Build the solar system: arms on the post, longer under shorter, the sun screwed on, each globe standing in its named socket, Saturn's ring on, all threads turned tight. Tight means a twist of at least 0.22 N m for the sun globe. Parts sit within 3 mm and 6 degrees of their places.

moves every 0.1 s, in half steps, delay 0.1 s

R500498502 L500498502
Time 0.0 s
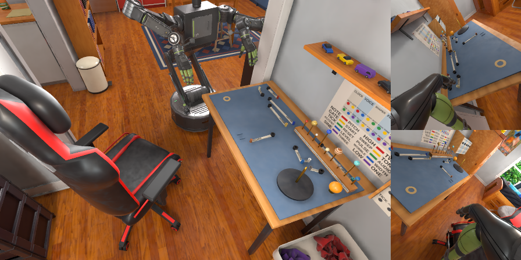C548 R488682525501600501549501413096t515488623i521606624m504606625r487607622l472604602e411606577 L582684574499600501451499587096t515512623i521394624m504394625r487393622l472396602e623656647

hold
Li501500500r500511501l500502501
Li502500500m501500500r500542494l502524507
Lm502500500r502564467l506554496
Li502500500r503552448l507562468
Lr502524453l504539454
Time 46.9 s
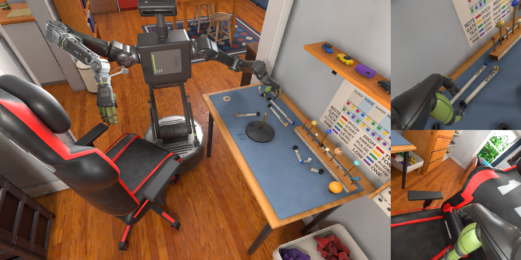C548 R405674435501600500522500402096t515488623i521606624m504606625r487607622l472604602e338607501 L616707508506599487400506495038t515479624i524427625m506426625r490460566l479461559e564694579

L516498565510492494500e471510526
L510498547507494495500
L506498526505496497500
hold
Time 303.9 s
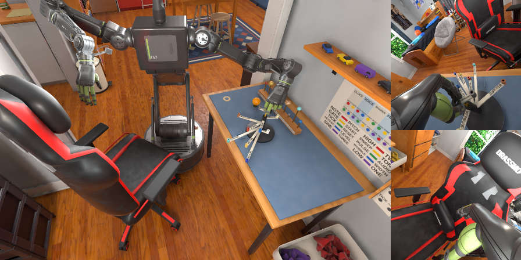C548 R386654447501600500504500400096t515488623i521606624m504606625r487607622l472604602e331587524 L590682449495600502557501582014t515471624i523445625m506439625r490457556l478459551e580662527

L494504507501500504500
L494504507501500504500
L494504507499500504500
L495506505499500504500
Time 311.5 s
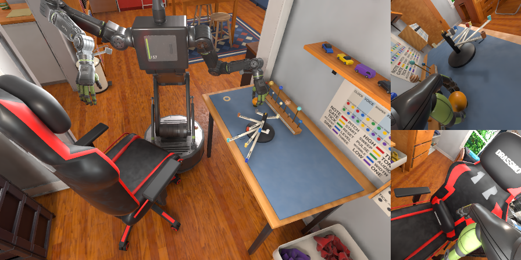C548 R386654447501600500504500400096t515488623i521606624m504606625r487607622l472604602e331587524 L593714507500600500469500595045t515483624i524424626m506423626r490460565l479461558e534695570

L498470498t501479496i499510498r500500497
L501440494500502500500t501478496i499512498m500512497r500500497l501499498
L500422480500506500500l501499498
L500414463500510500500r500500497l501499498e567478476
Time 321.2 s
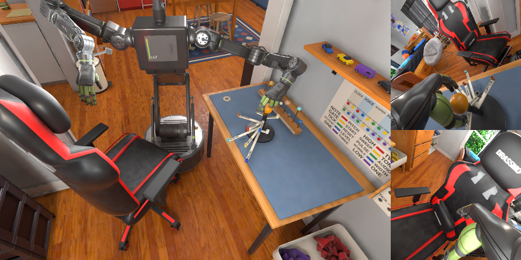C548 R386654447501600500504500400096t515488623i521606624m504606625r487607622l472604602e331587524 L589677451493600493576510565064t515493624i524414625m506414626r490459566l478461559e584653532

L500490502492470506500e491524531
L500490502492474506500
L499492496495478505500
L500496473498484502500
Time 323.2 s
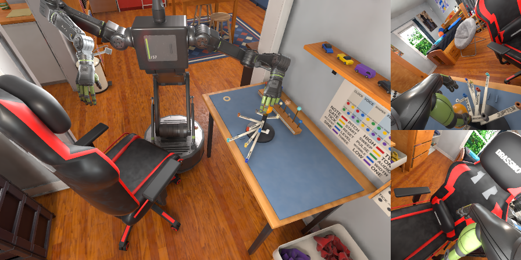C548 R386654447501600500504500400096t515488623i521606624m504606625r487607622l472604602e331587523 L586675448493598484536517592068t520496624i524414625m506414626r490459566l479461560e580661540

L528502465498492498500t490496500e514474485
L513502460498492500500t493491500
L497500458498494500500t498488500
L482500463498494500500t503488501
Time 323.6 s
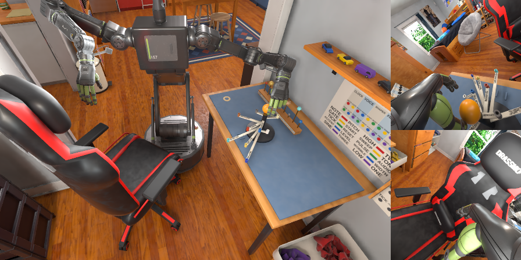C548 R386654447501600500504500400096t515488623i521606624m504606625r487607622l472604602e331587524 L592675441495599484530517594071t506500623i524414625m506414626r490459566l479461560e583656537

L467500472500492502500t507489501
L460498487500492502500t511491502
L460498503500492500500
L467500519500490500500t513502501
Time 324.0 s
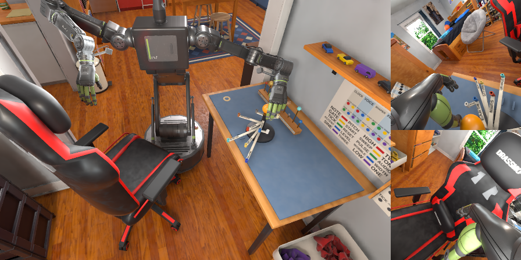C548 R386654446500600500504500400096t515488623i521606624m504606625r487607622l472604602e331587524 L586675436495598483526517595055t509484624i524414625m506414626r490459566l479461560e583656536

L477500530498490500500t509505500
L492500535500492500500t506507500
L507500534500492500500t503508500
L520500529500492500500t497506500
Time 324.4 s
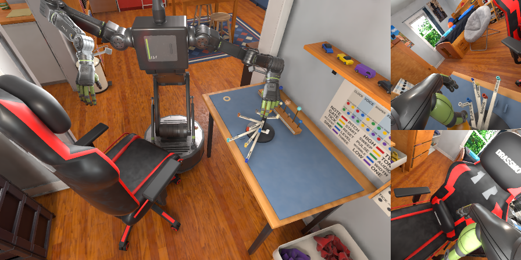C548 R386654447501600500504500400096t515488623i521606624m504606625r487607622l472604602e331587524 L582675443497598482519518597059t521488624i524414625m506414626r490459566l479461560e580662542

L530500521500492500500t495505500
L537498508502492500500t492505500
L540500495502494500500t491503500
L536500477500494500500t490499500
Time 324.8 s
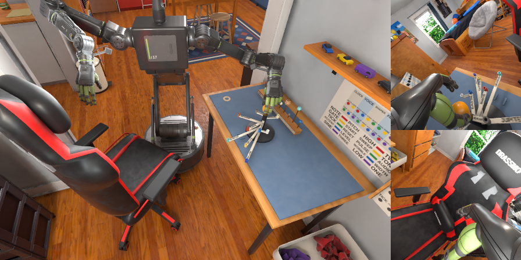C548 R386654447501600500504500400096t515488623i521606624m504606625r487607622l472604602e331587524 L589675447498598483512517598069t521498624i524414625m506414626r490459566l479461560e580663543

L528500465498492500500t491495500
L513500460498492500500t494490500
L497500458498492500500t499489501
L480500463498492500500t504489501
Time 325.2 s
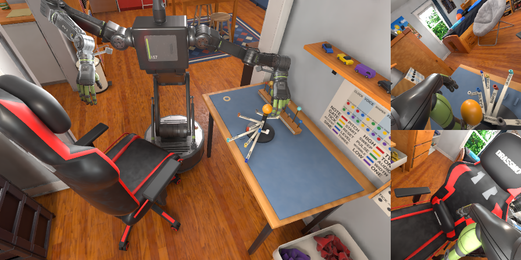C548 R386654447500600500504500400096t515488623i521606624m504606625r487607622l472604602e331587524 L594676441499599483507517598071t506499623i524414625m506414626r490459566l479461560e582658539

L467500472500492500500t509489501
L460498487500492500500t512492501
L458498503500492502500
L465500521500490502500t513505502
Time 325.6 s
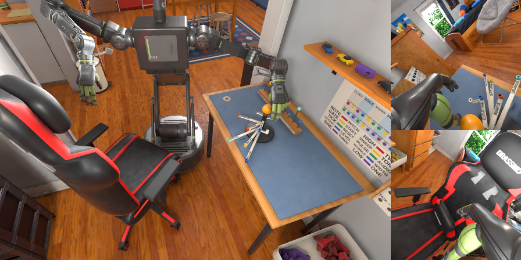C548 R386654446500600500504500400096t515488623i521606624m504606625r487607622l472604602e331587524 L588675436500598483502517598053t510482623i524414625m506414626r490459566l479461560e582658538

L477500530500490500500t509508501
L492502537500492500500t507512501
L508500537500492500500t502511500
L520500529500492500500t499509500
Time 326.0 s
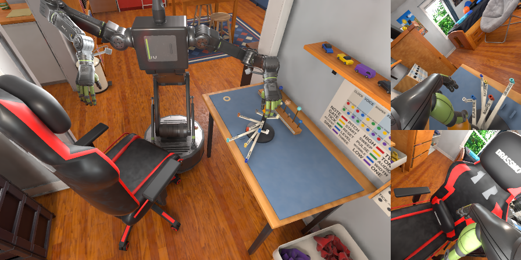C548 R386654447501600500504500400096t515488623i521606624m504606625r487607622l472604602e331587524 L585676443501598482495518598060t522489625i524414625m506414626r490459566l479461560e579664544

L530500521500492500500t496506500
L535500508500492500500t495504500
L538500494500492500500t493501500e509484498
L535498479500494500500t492497500e513476489
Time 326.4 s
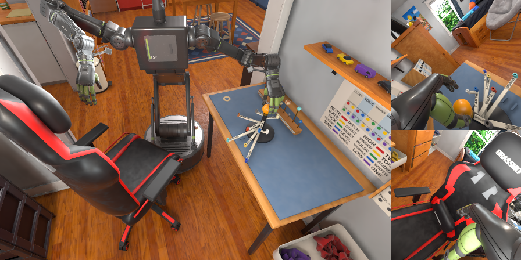C548 R386654447501600500504500400096t515488623i521606624m504606625r487607622l472604602e331587524 L591676447502598482488518598071t522500624i524414625m506414626r490459566l479461560e579664545

L525500469500494500500t492493500
L511500461500492498500t495489500
L499498459498492500500t500488500
L492498472498494500500t506488501
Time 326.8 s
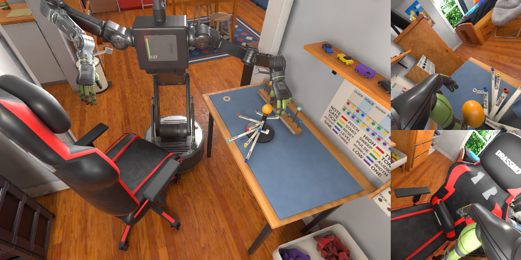C548 R386654447500600500504500400096t515488623i521606624m504606625r487607622l472604602e331587523 L597676441503599484483517597070t506499623i524414625m506414626r490459566l479461560e582659541

Lt510490501
Lt511494501
Lt512498501
Lt512501501
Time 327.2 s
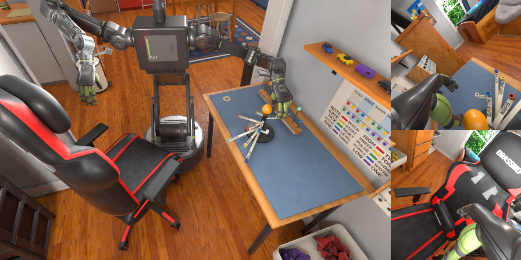C548 R386654447501600500504500400096t515488623i521606624m504606625r487607622l472604602e331587524 L596676438504598483482518597057t509486623i524414625m506414626r490459566l479461560e582658540

L494498501500500502500t512504501
L488498497t511507501
L474500488500496502500t511509501
L462500485500492502500t512511501
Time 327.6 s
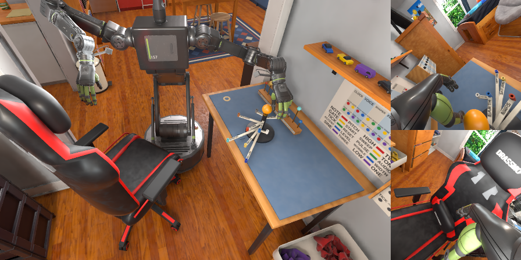C548 R386654446500600500504500400096t515488623i521606624m504606625r487607622l472604602e331587524 L596676438504598482481518597054t512483624i524414625m506414626r490459566l479461560e582658540

L458500497500490500500t512514500
L460500512500490500500t507516500
L470502526502492500500t501515499
L482500533500492500500t499510499
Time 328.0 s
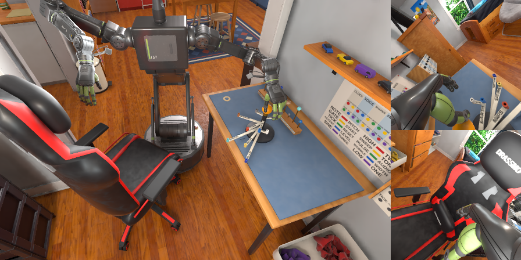C548 R386654446501600500504500400096t515488623i521606624m504606625r487607622l472604602e331587524 L588676438505598483475518595065t525494625i524414625m506414626r490459566l479461560e581660541

L496500534500492502500t493502500
L509500533500492502500t492495500
L522498528502492500500t492493501
L531498519502492498500t495494500
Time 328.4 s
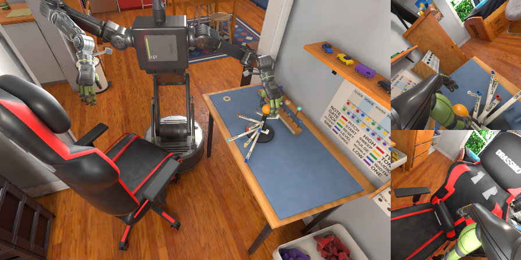C548 R386654447501600500504500400096t515488623i521606624m504606625r487607622l472604602e331587524 L589676446505598483469518593069t519497624i524414625m506414626r490459566l479461560e578665545

L538498504500492498500t494494500
L539500490500492500500t494493500
L534500475500494500500t495490500
L522498464498494500500t498489500
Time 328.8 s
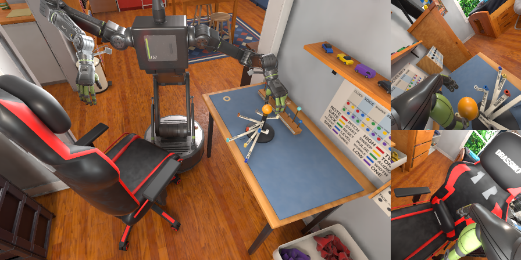C548 R386654447501600500504500400096t515488623i521606624m504606625r487607622l472604602e331587523 L596676447506599484463517591070t512499624i524414625m506414626r490459566l479461560e579663544

L507498461498492500500t502488501
L492498461500490500500t506489501
L477498466498492500500t509492501e513474480
L464498478498492500500t512496501e509482488
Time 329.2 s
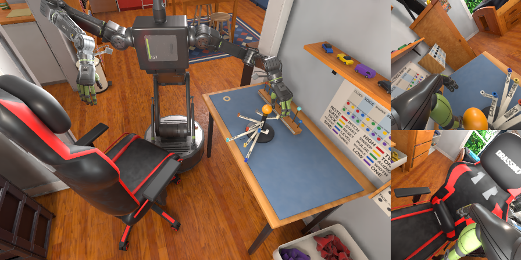C548 R386654447500600500504500400096t515488623i521606624m504606625r487607622l472604602e331587523 L598676439508599485458517589058t505487623i524414625m506414626r490459566l479461560e582657539

L458498495500490500500t513502501
L463498510500490500500t509508501
L470500524500492502500t506511501
L480502532500492502500t502513501
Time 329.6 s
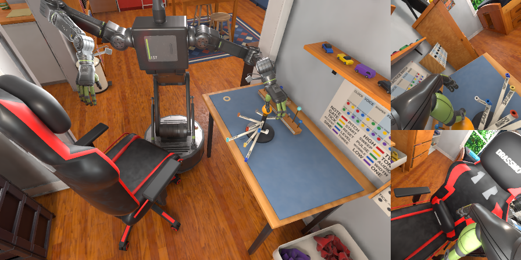C548 R386654446501600500504500400096t515488623i521606624m504606625r487607622l472604602e331587524 L590676439509598485452518586054t521483624i524414625m506414626r490459566l479461560e582659539

L498500536500492500500t498511500
L511500535500492498500t495509500
L524500530500492500500t494507499
L534500520500494500500t492504499
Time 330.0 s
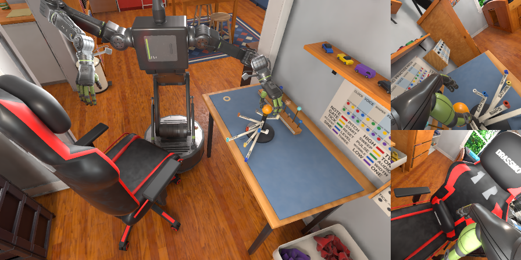C548 R386654447501600500504500400096t515488623i521606624m504606625r487607622l472604602e331587524 L591676446510598485447518583067t523496625i524414625m506414626r490459566l479461560e579664544

L540500505502494500500t491499499
L537498490502492498500t492496500
L532498476500492498500t494493500
L522498466498492500500t498492500
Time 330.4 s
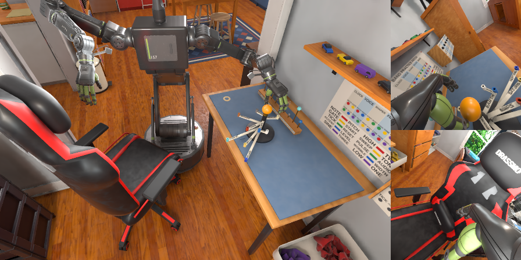C548 R386654447501600500504500400096t515488623i521606624m504606625r487607622l472604602e331587524 L599676448510599487442517580072t512500624i524414625m506414626r490459566l479461560e580662543

L507498461498492500500t502491501
L490498461498492500500t506491501
L476498468498492500500t510492501
L464498478498490500500t514496501
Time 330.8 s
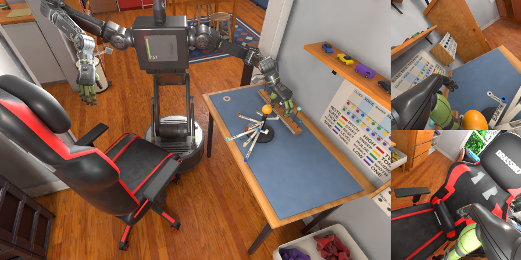C548 R387654447500600500504500400096t515488623i521606624m504606625r487607622l472604602e331587524 L600676441511599487438517576061t502490623i524414625m506414626r490459566l479461560e583657537

L457498492498490502500e504490491
L456498506500492502500t515510502e500498498
L466502523500492500500t510515502e496510509
L478504534500490500500t506518501
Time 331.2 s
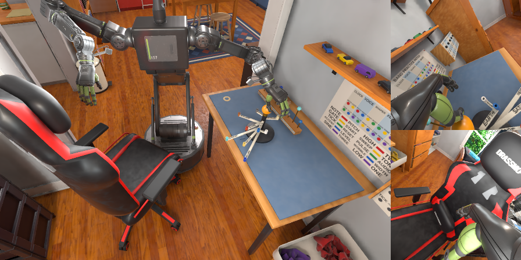C548 R386654446501600500504500400096t515488623i521606624m504606625r487607622l472604602e331587524 L593675439512598487433518572052t520480624i524414625m506414626r490459566l479461560e583656536

L495502540500490502500t499515500
L510500539500492502500t497511500
L524500532500494500500t496507500
L532500520502494498500t495502500
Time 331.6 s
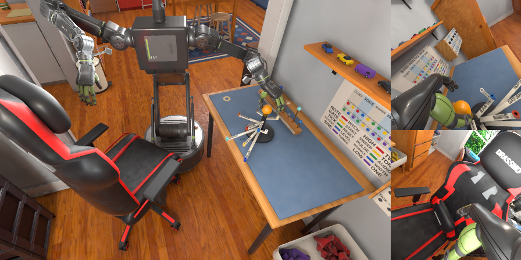C548 R386654447501600500504500400096t515488623i521606624m504606625r487607622l472604602e331587524 L593676448512598487428518567071t523499624i524414625m506414626r490459566l479461560e580661542

L536500504502492500500t494498500
L535498491500492500500t493494500
L532498478498492498500t493490500
L522500466498492498500t497488500
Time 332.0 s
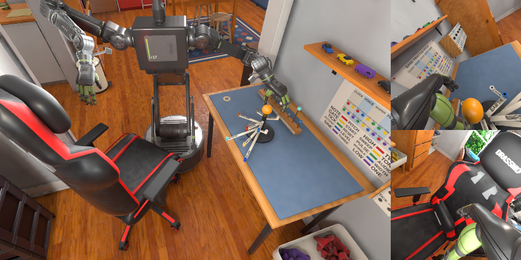C548 R386654447501600500504500400096t515488623i521606624m504606625r487607622l472604602e331587524 L600676449513599489425517563075t513503624i524414625m506414626r490459566l479461560e581660541

L507498461498492500500t502488501
L492498461498490500500t507489501
L479498467498490500500t512491502e509474469
L465500476498490500500t515493502e506482475
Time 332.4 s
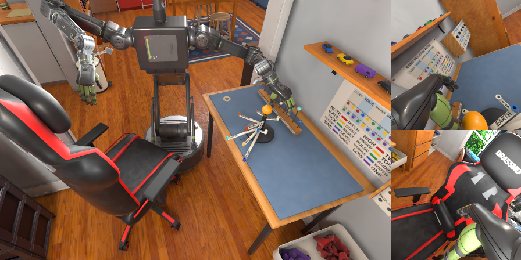C548 R386654447500600500504500400096t515488623i521606624m504606625r487607622l472604602e331587523 L602676443515598490421518559062t501491623i524414625m506414626r490459566l479461560e584654534

L457502490498490502500t516499502e500500484
L451506501498492502500t521504502
L440510511500492502500t522511502
L444516522503492507500t523516502i500503500m500503500
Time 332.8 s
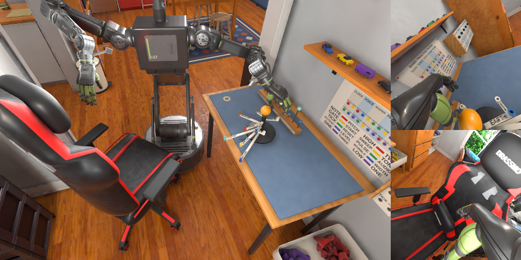C548 R386654447500600500504500400096t515488623i521606624m504606625r487607622l472604602e331587524 L595674442516598490418519554043t505472621i524414625m506414626r490459566l479461560e584653532

L465528527509494516500t521523503
L488534528512498521500t520525502
L496536526512500521500t515526501
L498524518509500514500t511520499
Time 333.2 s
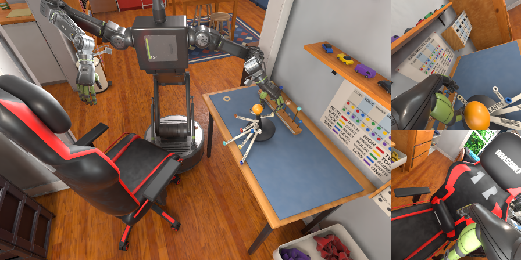C548 R386654447501600500504500400096t515488623i521606624m504606625r487607622l472604602e331587524 L590678449505600497415506552054t522485624i524417625m506417626r490459566l479461560e583656535

L496512509505500507500t508515498
L498498502t492498500
Lt487491501
Lt487489501
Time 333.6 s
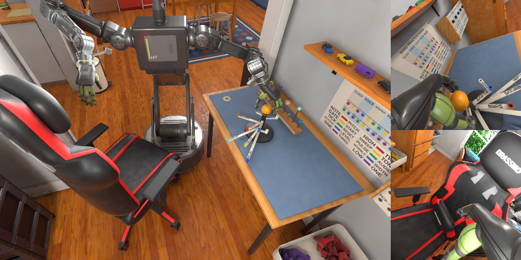C548 R386654447501600500504500400096t515488623i521606624m504606625r487607622l472604602e331587524 L590680451500600500415500552068t526499624i524417625m506417626r490459566l479461560e583656535

Lt492493501
hold
L500498502
hold
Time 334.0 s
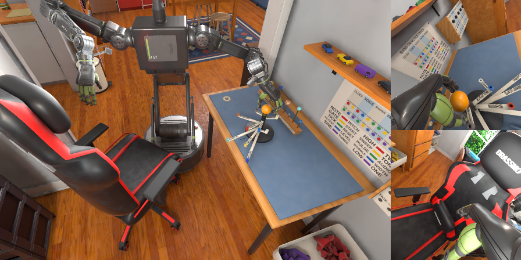C548 R386654447501600500504500400096t515488623i521606624m504606625r487607622l472604602e331587524 L590680451500600500415500552059t515490625i524417625m506417626r490459566l479461560e583656536

L500500500
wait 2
Lt500498500i500504500m500504500
L496498499t500497500
L495498497i500505500m500505500
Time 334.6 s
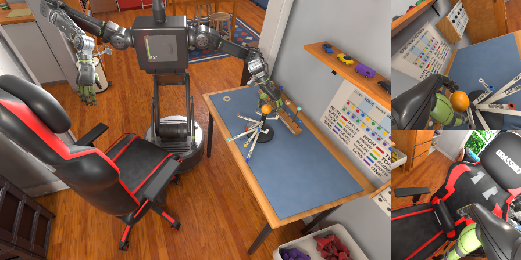C548 R386654447501600500504500400096t515488623i521606624m504606625r487607622l472604602e331587524 L590680451500600500415500552056t515489625i524419625m506419626r490459566l479461560e583657535

L495498497t500497500i500505500m500506500
Lt500497500i500505500
Lt500496500i500505500m500506500
Lt500496500i501500500m500501500
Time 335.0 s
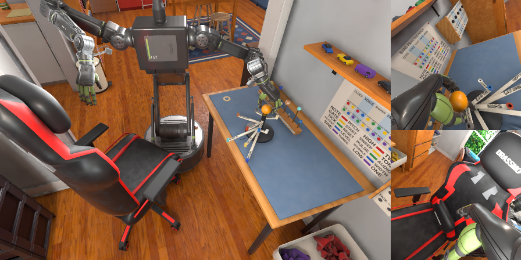C548 R386654447501600500504500400096t515488623i521606624m504606625r487607622l472604602e331587524 L589680451500600500415500552047t515486625i524424625m506425626r490459566l479461560e583656535

Lt500496499i500502500m500502499
Lt501484497i499507499m500508497r500500498l500500498
Lt502473493i498514497m500514495r500500497l501500497
Lt502469492i498516496m500516495
L498498500500508500500t502468492i498517496m499518495r500500497l501499497
L498496500500520500500r500500497
L498498500500534500500l501500498
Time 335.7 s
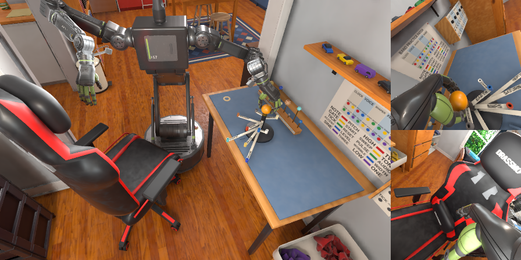C548 R386654447501600500504500400096t515488623i521606624m504606625r487607622l472604602e331587524 L589681451500600500417500556043t515483624i524426625m506426625r490459563l479461556e582657536

L498498500500542498500t502468491r500500497l500500498
L498498502500548498500
L498498500500552500500r500500497l500500498
L500498500500554500500
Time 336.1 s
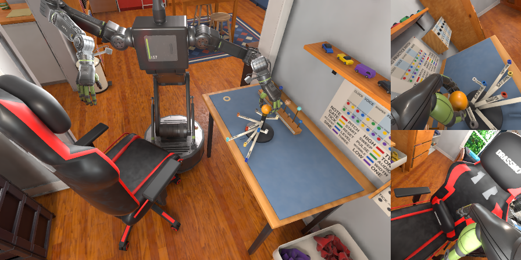C548 R386654447501600500504500400096t515488623i521606624m504606625r487607622l472604602e331587524 L589681451500600500440500580043t516483624i523426625m505426625r490459560l479460554e581660541

L500498500500556500500t501468491r500499497l500499498
L498498500500556500500
L498498500500554498500
L500498500500554498500
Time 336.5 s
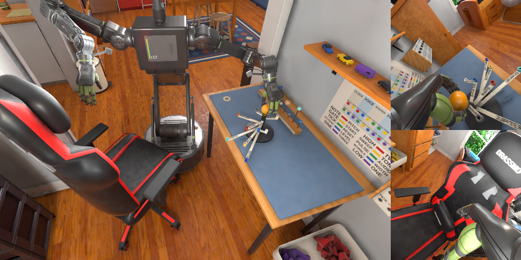C548 R386654447501600500504500400096t515488623i521606624m504606625r487607622l472604602e331587524 L589681451500600500478500598043t517483624i523426625m505426625r490459557l479459552e580661543

L500498500500554500500t499468491r499499499l500499499
L500498500500556500500
L500498500500556498500
L500498500500556498500
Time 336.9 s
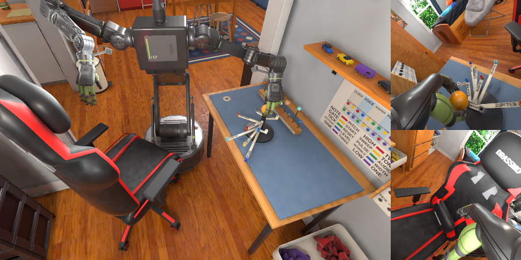C548 R386654447501600500504500400096t515488623i521606624m504606625r487607622l472604602e331587524 L589681451500600500519500598043t518483624i523426625m505427625r490458556l478458551e582658541

L500498500500556500500t497468491m501516495r500499500
L500498500500556500500
L500498502500556498500
L500498502500554498500
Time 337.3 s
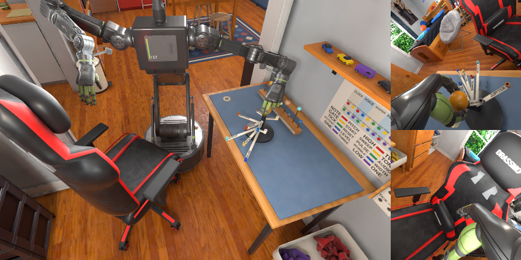C548 R386654447501600500504500400096t515488623i521606624m504606625r487607622l472604602e331587524 L589681451500600500558500582043t517483624i524426625m506426626r490457556l478458551e585651535

L502498500500554500500
L502498500500550500500
L502498502500542498500
L500498502500532498500
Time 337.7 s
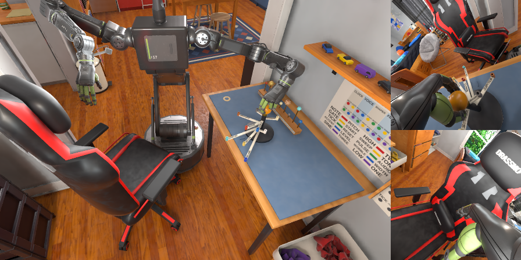C548 R386654447501600500504500400096t515488623i521606624m504606625r487607622l472604602e331587524 L589680451500600499584501554043t516483624i524426625m506426626r490457556l478458551e585648527

L500498502502526498500
L500498502502516498500t497469491
hold
hold
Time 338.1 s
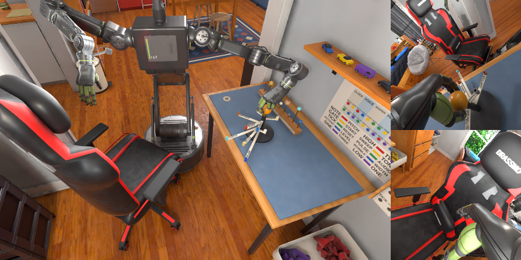C548 R386654446501600500504500400096t515488623i521606624m504606625r487607622l472604602e331587524 L589680451500600499592500540043t516483624i524426625m506426626r490457556l478458551e584648523

Lt498481496i499510498m500510497
Lt500497500i500502500m500502500
Lt501502500i500498500m500499500
Lt501504500i500496500m500497500
Lt500504500i500496500m500496500
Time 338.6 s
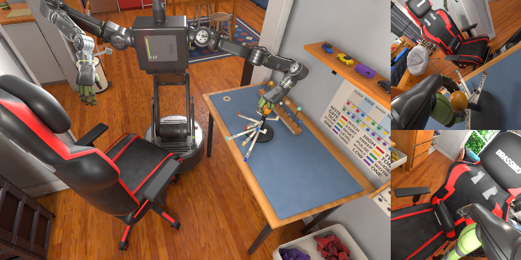C548 R386654446501600500504500400096t515488623i521606624m504606625r487607622l472604602e331587524 L589680451500600499592500540047t516485625i524424625m506424626r490457556l478458551e584648522

L500500502i500497500
Li500499500m500498500
Lt499500500r500500503l500501501
L498498500500492500500t500502500i500496500m500496499r500501504l501502505
